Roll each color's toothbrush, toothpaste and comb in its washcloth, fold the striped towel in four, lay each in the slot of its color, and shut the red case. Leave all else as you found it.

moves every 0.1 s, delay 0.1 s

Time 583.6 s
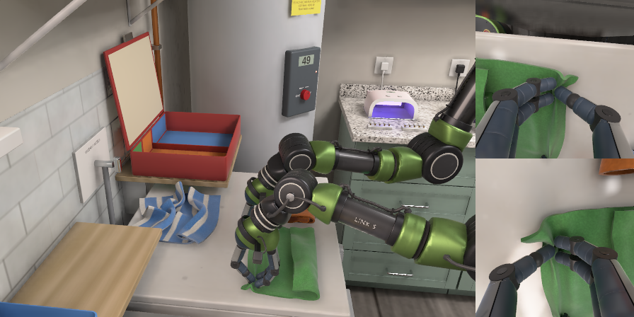C525 R514650470500600500599500487000t500492642i512508644m488507644e617602481 L509650428500600500401500513000t500508642i512493644m488492644e605601390

R501486500m500494498 L501486500
R501486500 L501485500m500506498
R501486500 L501485500
R501487500501501500500 L502487500
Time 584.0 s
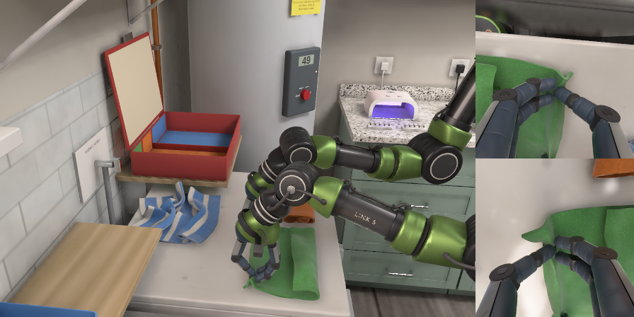C525 R515645470500600500599500487000t500492642i512508644m488507644e617602480 L509645428500600500401500513000t500508642i512493644m488493644e604601390

R503487500 L503487500t500491496
R504487499500500501500 L505487499500500501500
R507487499500500502500 L507488499
R509487499 L509488498500500502500
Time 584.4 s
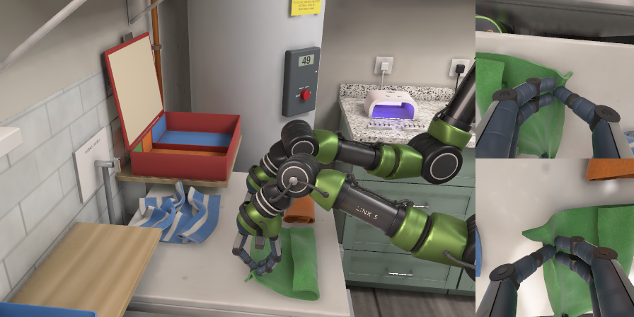C525 R515641470499600500599501486000t500492642i512508644m488507644e618602480 L510641428499600500401499513000t500508642i512493644m488493644e605601390

R510488499501500502500 L509488499500500503500
R510489499501500503500 L510488498
R510489498 L511489498501500503500
R511489498500500503500 L511489498501500503500
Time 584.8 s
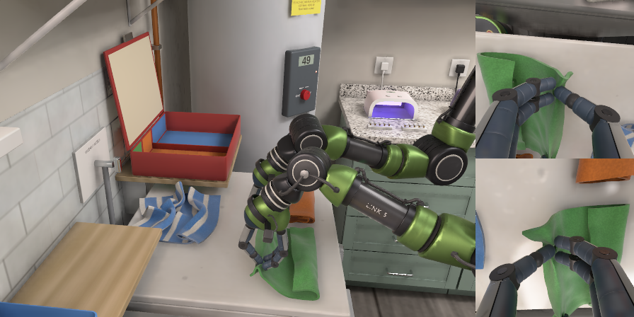C525 R519637470496600501599504486000t500492642i512508644m488507644e621603481 L513637427496600500401496513000t500508642i512493644m488493644e609603389

R512489498500500503500 L512490498501500503500
R513490499500500504500 L513490498500500503500
R515490498501500504500 L514490498500500504500
R515491498501500504500 L515491498500500504500
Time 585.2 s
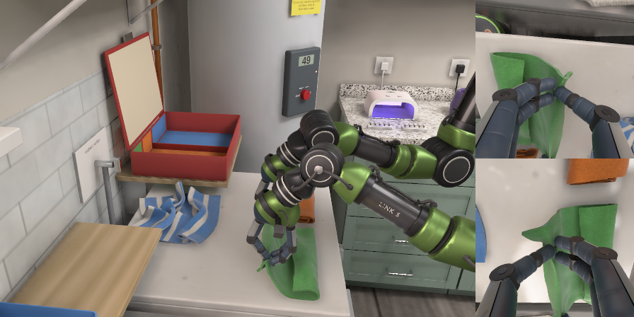C525 R523634469492600501599509486000t500492642i512508644m488507644e626605481 L517634427492600501401492513000t500508642i512493644m488493644e613604387

R515492498501500504500 L515492498500500504500
R513494498500500503500 L514494498501500503500
R513495498500500503500 L512495498501500503500
R512495499500500503500 L512496498501500503500m500506498
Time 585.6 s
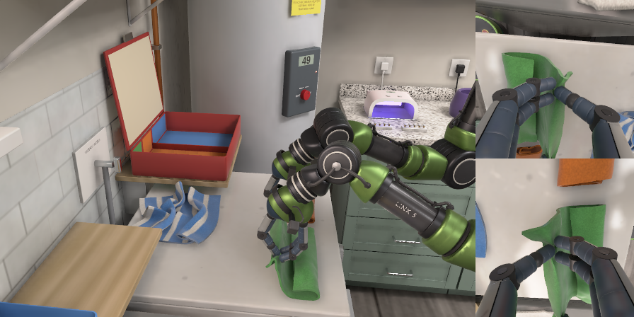C525 R527631469487599502598513486000t500492642i512508644m488507644e632606482 L522631426488599502402487513000t500508642i512493644m488493644e618606385

R512496499501500503500 L512495499500500503500
R512497499501500503500 L512496499500500503500
R511497498 L511497499i500506498
R508498499500500502500 L508498499500500502500t500490496
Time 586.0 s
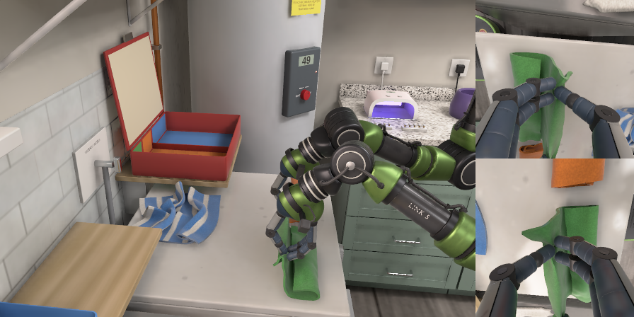C525 R531630468484599503598516486000t500492642i512508644m488506644e637607482 L525630426484599502402484513000t500508642i512493644m488493644e623607383

R504498499500500501500 L504499499
hold
Lm500507498
hold
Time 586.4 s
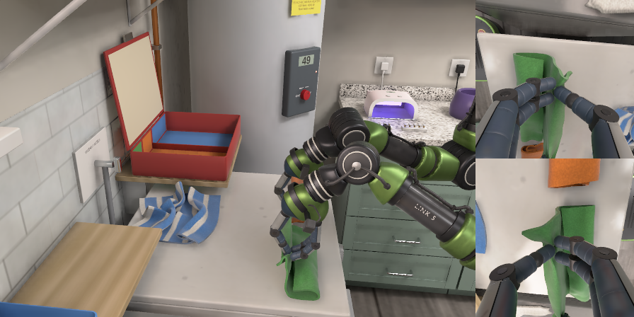C525 R532630468483599503598517486000t500492642i512508644m488506644e638607482 L526630426483599502402483513000t500508643i512493644m488493644e624607383

Lt500490495
Li500507497
R502497500 L502497500m500508497
R502494500 L502494500
R503493500 L503493499
R504493500 L504493499
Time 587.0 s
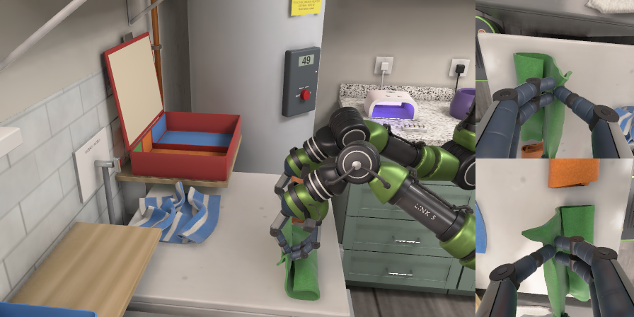C525 R532629468483599503598517486000t500492642i512508644m488506644e638607482 L526629426483599502402483513000t500508643i512493644m488493645e624607383

R505495499 L505494499
R506496499 L506496499500501501500
R508498499500500502500 L508498499501501502500
R510499499500500503500 L510499499501500503500
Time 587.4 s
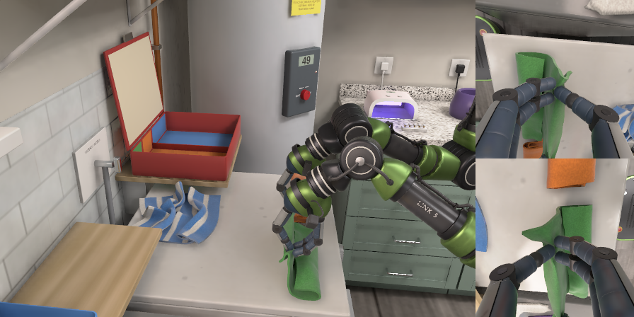C525 R533627468483599503598517486000t500492642i512508644m488506644e639607483 L528627425483598502403482514000t500508643i512493644m488493645e625607382

R512500499500500505500 L513500498501500505500
R514500498501500506500 L514501498501500506500
R514502498501500506500 L514502498501500506500i500507498
R514503498501500506500 L513503498501500505500
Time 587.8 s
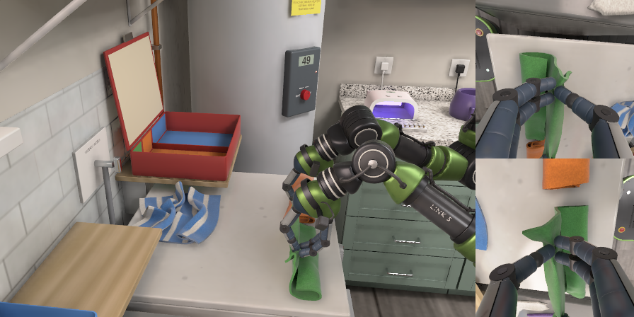C525 R537627467477597503596523487000t500492642i512508644m488506644e646608484 L531627425477597504404477514000t500508643i512493644m488493645e632608379

R512505498500500505500 L512505498500500505500
R511506498500500504500 L511506498500500504500t500489495i500507497
R508505499 L508504499
hold
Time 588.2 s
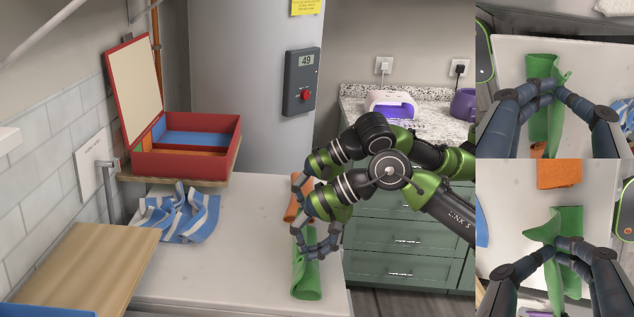C525 R541629467472596504595528487000t500492642i512508644m488506644e652608486 L535629424472596504405471513000t500508643i512493644m488493645e637608375

L502500500
hold
hold
hold
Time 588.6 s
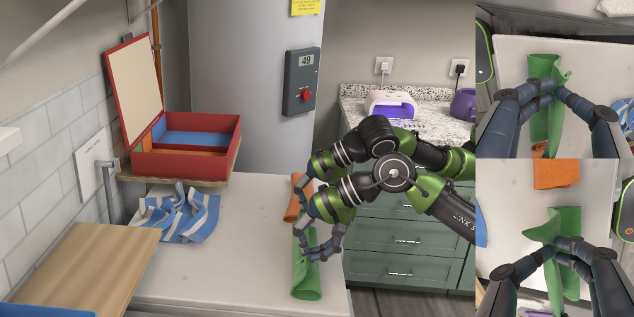C525 R542630467471596504595529487000t500492642i512508644m488506644e653608486 L536630424471596504405471513000t500508643i512493644m488493645e637608375

hold
R504502499501500502500 L505502499500500502500
R508504499501500503500 L508505499
R510507498501500503500 L510507499501500503500
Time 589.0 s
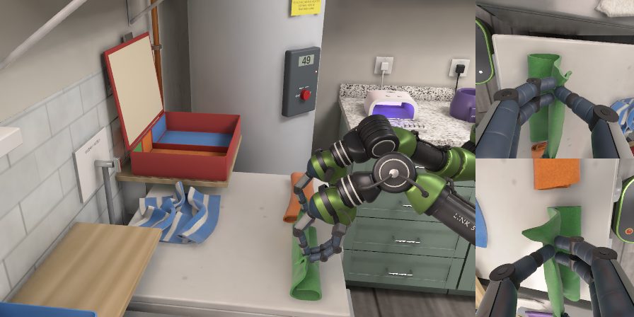C525 R542630467471596504595530487000t500492642i512508644m488506644e655608487 L536630424471595504405470513000t500508643i512493644m488493645e639608374

R511507498500499503500 L510507499501500503500
R510508498500499503500 L510508499501500504500
R509508499500500503500 L509508499
R509508499501500504500 L509509499500500503500
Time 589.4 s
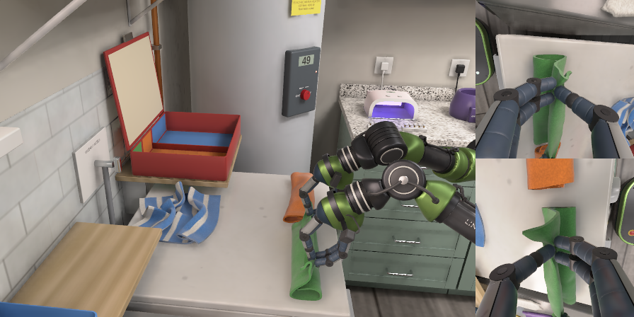C525 R545633466467594504594533488000t500492642i512508644m488506644e660607489 L539633424467594505407467513000t500508643i512493644m488493645e643607371

R509508499501500504500 L509509499500500503500
R509509499501500504500 L509509499501500504500
R508509499500500503500 L509509498501500504500
R508510499500500503500 L507509499
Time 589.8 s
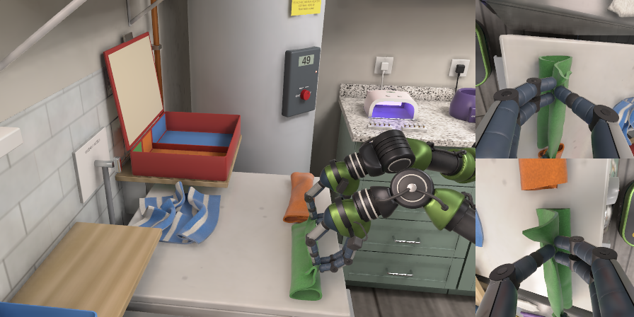C525 R548636466463593505592537488000t500492642i512508644m488506644e665607491 L542636424463593505408463513000t500508643i512493644m488493645e647607367

R507509499 L507510499500500502500
R506509500 L506509499
R505509499 L506509499
R505508499 L505508499
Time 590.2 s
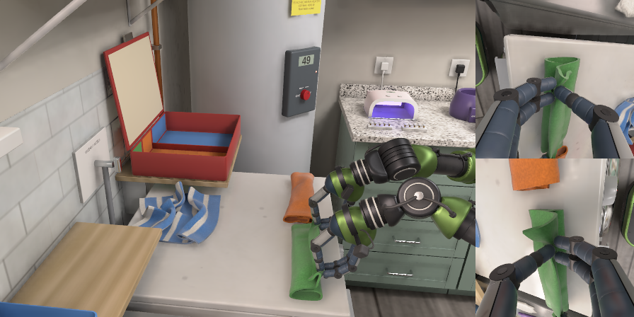C525 R550639466461592505591539488000t500492642i512508644m488506644e667606492 L544639423461592506409461513000t500508643i512493644m488493645e650606365

R505507499 L505508499
R504505500
hold
hold
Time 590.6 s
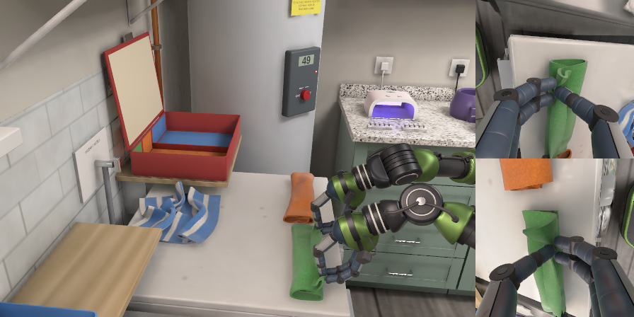C525 R551642465461592505591539488000t500492642i512508644m488506644e668606493 L545642423461592505409461513000t500508643i512493644m488493645e650606364

hold
hold
hold
Rt500508497i500495498m500496498 Lt500490496i500506498m500507498
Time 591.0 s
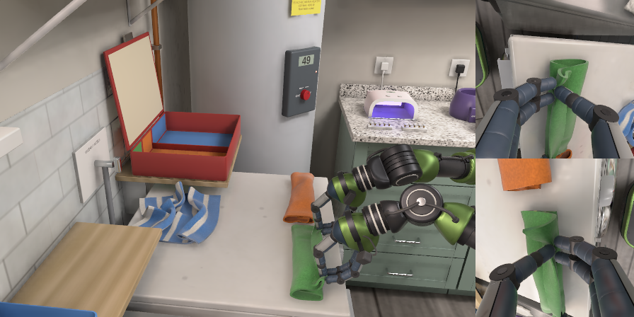C525 R551642465461592505591539488000t500492642i512508644m488506644e668606493 L545642423461592506409461513000t500508643i512493644m488493645e650606364

R502499500t500507498m500497499 L502500500t500497499i500501500m500501500
R503499499500501500500t500504499i500498499m500499500 L503500500t500504501i500495501m500495501
R503500499500501499500t500496501i500504501m500505501 L504500500500499499500t500508502i500492502m500492501
R504500499t500491502i500507502m500508502 L504499500t500510502i500490502m500491501
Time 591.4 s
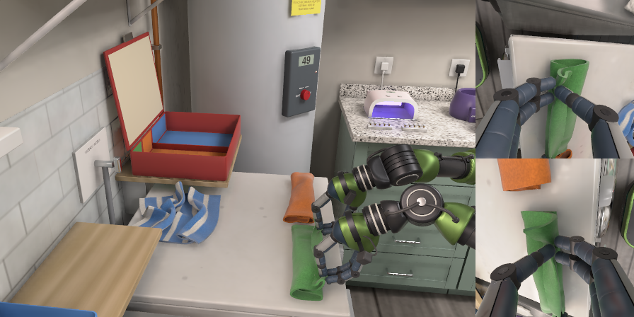C525 R552642465461592505591539487000t500492643i512509645m488507645e669606493 L546642423461592505409461513002t500510644i512491645m488491646e651606364

R504500499500500498500t500490503i500508502m500509502 L504499500500500498500t500507501i500494501
R506500499499500497500t500492502i500507501m500507501 L505500499500500497500i500496500m500496500
R507499499499500495500t500495501i500505501m500506501 L507500499499500496500t500503500i500497500m500497500
R508499499499500494500i500503500 L508500499499500494500
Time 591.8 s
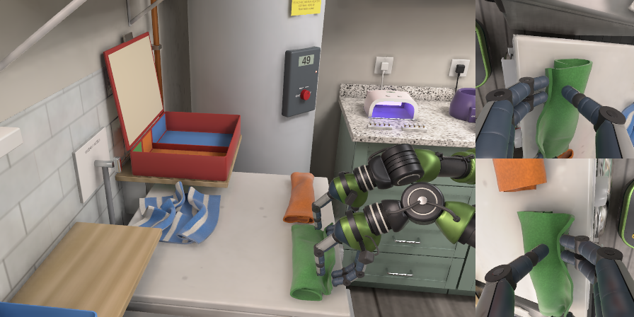C525 R553642465464593505592536487018t500482646i512517647m488516646e669606493 L547642423464593505408463512018t500518645i512483647m488483646e651606364

R509499499499500493500t500498500i500502500 L509499499499500493500t500502500i500497500m500498500
R510500499499500492500 L510499499499500492500i500498500
R510500499499500492500t500499500i500502500m500501500 L511499499499500492500t500501500m500498500
R510499498499500492500t500499500 L511500499499500492500t500501500
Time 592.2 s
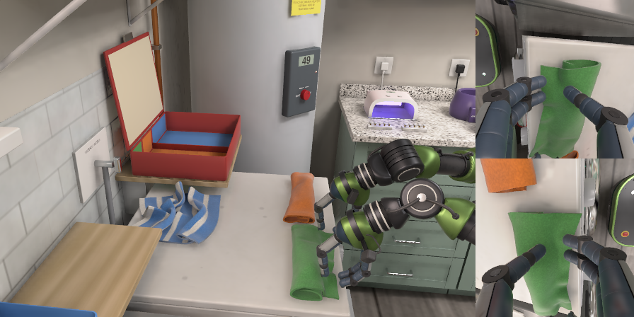C525 R556642465472596504595528487023t500479646i512519647m488519647e667606493 L550642423472596504405471513023t500520645i512480647m488481646e650606365

R511499498499500492500t500499500m500502500 L511500498499500492500t500502500i500499500
R511499498499500492500t500499500i500501500 L510500498499500492500t500501500m500499500
R510499499499500493500t500498500i500502500m500502500 L510499498499500492500t500502500i500498500m500498500
R510498499499500493500 L510498499499500492500
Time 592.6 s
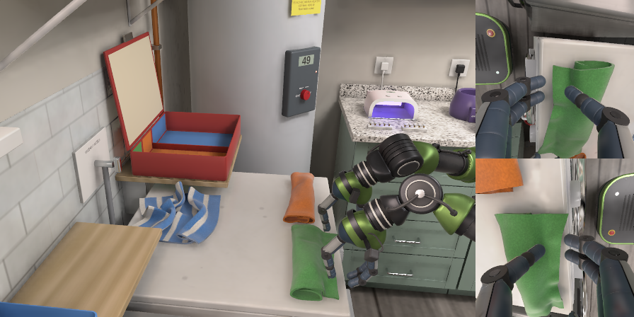C525 R560642464481598503597519486025t500478646i512521647m488521647e666606492 L554642422481598503403481513026t500522645i512479647m488479646e649607366

R510497499499500492500t500497500i500503500m500503500 L510496499499500493500t500503500i500497500m500497500
R509495498499500492500 L509495499499500493500
R507493499499500493500t500497500i500503500m500503500 L507493499499500493500t500504500i500496500m500496500
R504492499499500494500t500497500i500503500m500503500 L504493499499500494500
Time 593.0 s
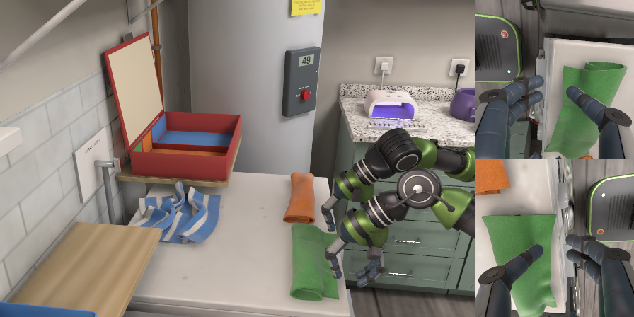C525 R563641464490600501599510486031t500475646i512524647m488524647e664607491 L557641422490599502401490513031t500525645i512477647m488476647e647607368

R501491500499500495500t500497500i500503500m500503500 L501492500499500495500t500504500i500496500m500496500
R498491500500500496500t500496500i500504500m500504500 L498491500499500496500t500503500i500496500m500497500
R496490501500500496500 L496489500500500496500t500503500i500496500m500496500
R494489501t500495500i500505500m500505500 L494489500500500497500t500504500i500496500m500496500
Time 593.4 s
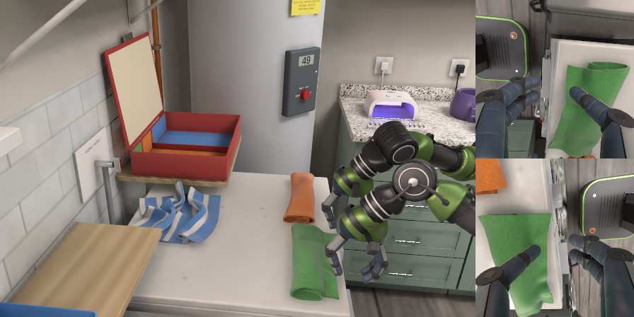C525 R563638464496600501599504486039t500471646i512527647m488527647e660607489 L558639422496600501401496513040t500529646i512472647m488472647e644607370

R492488501499500497500t500497500i500503500m500503500 L492488501500500497500i500497500m500496500
R489487501t500494500i500506500m500506500 L489487502t500506500i500495500m500495500
R487487502 L487487502t500504500
R490491502500500499500 L490490501499500499500m500497500
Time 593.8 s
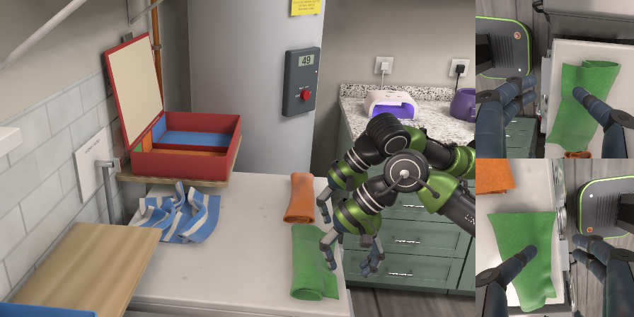C525 R560634464499600500599501486049t500466646i512532647m488532647e654608487 L554634422499600501401499513050t500534646i512468647m488467647e639608374

hold
hold
Li500499500
hold
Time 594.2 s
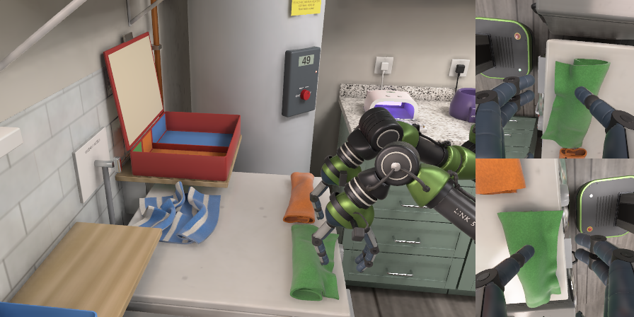C525 R558633465500600500599500486054t500464646i512535647m488535647e652608486 L552633422500600500401500513053t500536646i512466647m488466647e637608375

R500499499t500496500i500504500m500504500 L500500501t500504500i500496500m500496500
R491500494 L493501507
R483501489 L486501513
R477502486t500496500i500504500m500505500 L481502517t500505500i500495500m500495500
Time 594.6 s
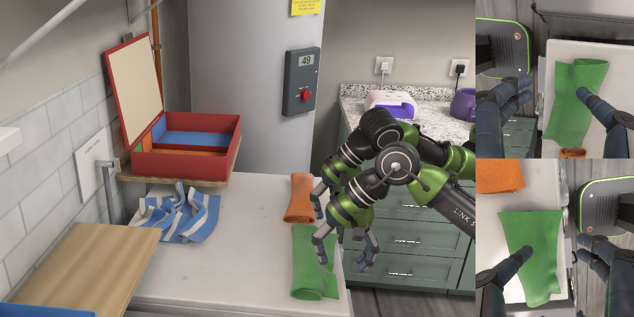C525 R556633464500600500599500486060t500461646i512538647m488538647e649608485 L551633423500600500401500513059t500539646i512463647m488463647e634608377

R476503486i500504500 L480503517t500504500
R478503488t500495500i500505500m500505500 L482504515501500500500t500505500i500495500m500495500
R482504490i500504500 L485504512i500496500
R485504493t500497500i500504500m500503500 L487504509t500503500m500497500
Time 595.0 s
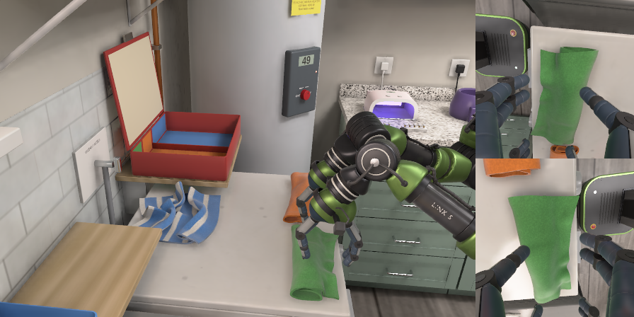C525 R548634459500600500599500486069t500456646i512542647m488542647e641607482 L544634429500600500401500513069t500544646i512458647m488458647e628607381

R487504495t500498500m500503500 L489505507t500503500i500497500m500497500
R489506498 L489505505t500502500
R490507500t500498500 L491507503
R492508501i500501500 L492508501
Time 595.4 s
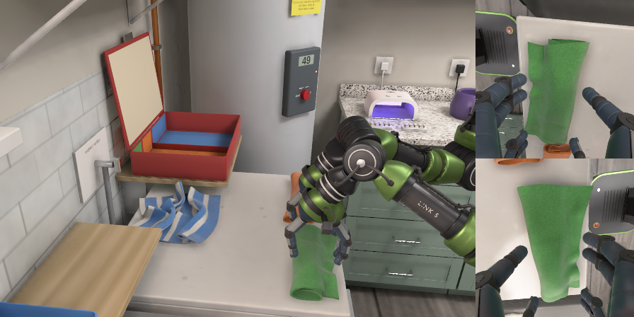C525 R543636457500600500599500486074t500454646i512545647m488545647e638607481 L539636432500600501401500513074t500546646i512455647m488455647e625607383

R493509501 L493509501
R495510500 L495510500
R497511500 L497511500
R499512500 L499513500
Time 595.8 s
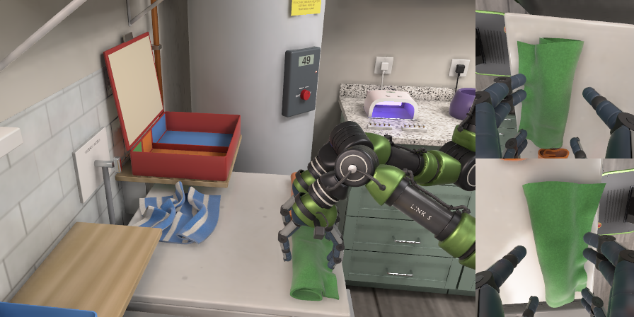C525 R540640458500600500599500486075t500453646i512545647m488545647e637607481 L537640432500600501401500513075t500546646i512455647m488455647e624607384

R500514500 L500514500
R501514500 L501514500
R501513500 L501513500
R501511500 L501510500
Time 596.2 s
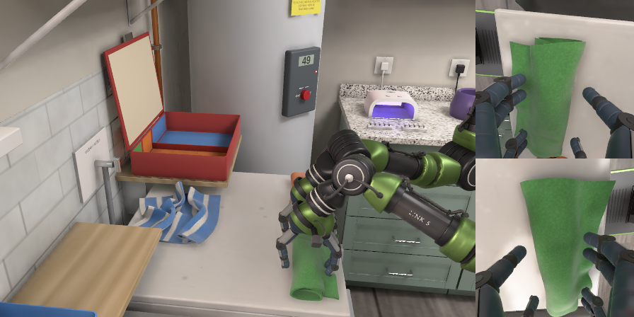C525 R540645458500600500599500486076t500453646i512545647m488545647e638607481 L536645432500600501401500513075t500546646i512455647m488455647e625607383

R501509500 L501509500
R501507500 L501507500
R501506500 L501506500
R501504500 L501504500
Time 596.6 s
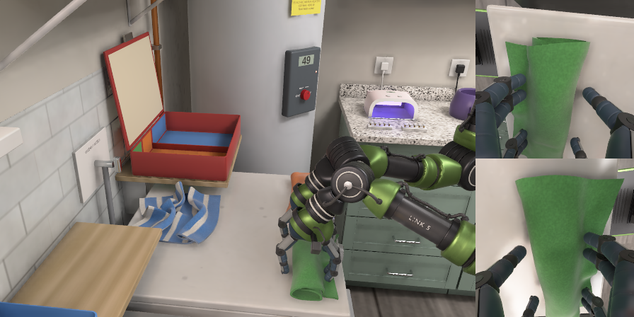C525 R540648458500600500599500486076t500453646i512545647m488545647e638607482 L536648432500600501401500513075t500546646i512455647m488455647e625607383

R501502500
R501501500 L501501500
hold
hold
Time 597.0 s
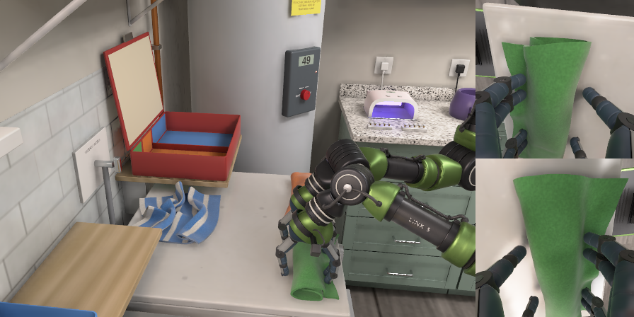C525 R540649458500600500599500486076t500453646i512545647m488545647e639607482 L536649432500600501401500513075t500546646i512455647m488455647e625607383

hold
hold
R500499500501499500500t500504500i500497500m500498500 L500499499t500498500i500502500m500502500
Rt500502500 Lt500496500m500503500
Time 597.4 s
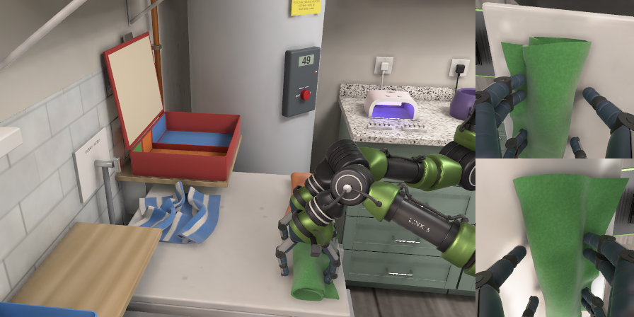C525 R540649458500600500599500486075t500453646i512545647m488545647e639607482 L536649432500600501401500513075t500546646i512455647m488455647e625607383

Ri500498500 L500500499499501500500t500497500i500503500m500503500
R500500500t500505499i500495499m500495499 L500500500t500496500i500505500m500505500
Rt500504500i500496500 Li500502500m500502500
Rt500502500i500498500m500498500 Lt500493500i500505500m500505500
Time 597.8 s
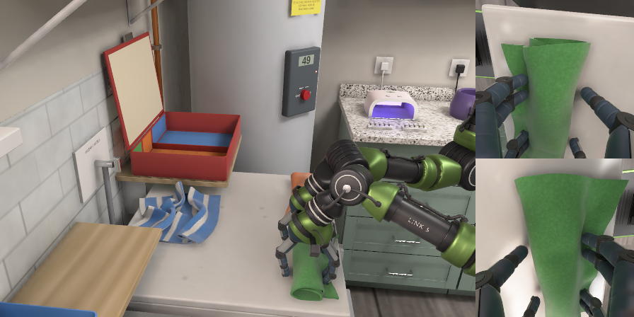C525 R540649458500600501599500487067t500457645i512541646m488542647e638607482 L536649432500600500401500514067t500542646i512458647m488458647e625607383

Rt500506500i500495500m500495500 Lt500499500i500501500m500501500
Rt500505500i500495500m500495500 Lt500496500i500504500m500504500
Rm500495500 Lt500499500i500501500m500501500
Rt500503500 Lt500496500i500503500m500503500
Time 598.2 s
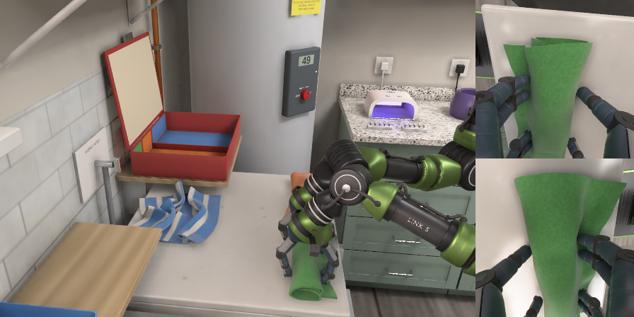C525 R540649458500600501599500487057t500463646i512537647m488537646e638607482 L536649432500600500401500514060t500538646i512461647m488461647e625607383

Rt500507499i500495500m500495500 Lt500492499i500506499m500506499
Rt500507498i500494499m500494499
Rt500507499i500494499m500494499 Lt500493499i500506500m500506500
Rt500506499i500494499m500494499 Lt500494499i500506500m500506500
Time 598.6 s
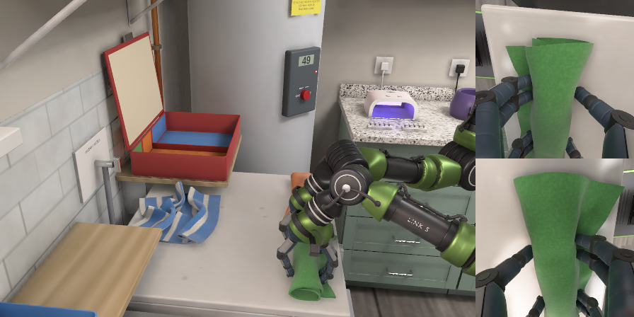C525 R540649458500600501599500487047t500468644i512532646m488534646e638607482 L536649432500600500401500514050t500532645i512465646m488465646e625607383

hold
Rt500505500i500496500m500494500 Lt500494499i500506499m500506499
Rt500504500i500497500m500495500 Lt500495499i500505499m500505499
Rt500504500i500497500m500495500 Lt500495500i500505500m500505500
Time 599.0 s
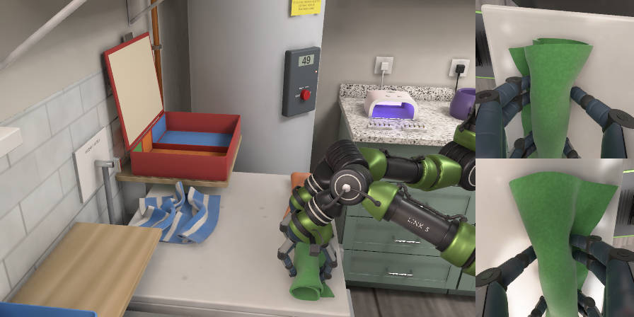C525 R540649458500600501599500487038t500473644i512527646m488529646e638607482 L536649432500600500401500514040t500527644i512470646m488470646e625607383

Rt500504500i500496500m500494500 Lt500496500i500504500
Rm500494499 Lt500496500i500504500m500504500
Rt500504499i500497500m500493499 Lt500495499i500505499m500505499
Rt500504499i500497500
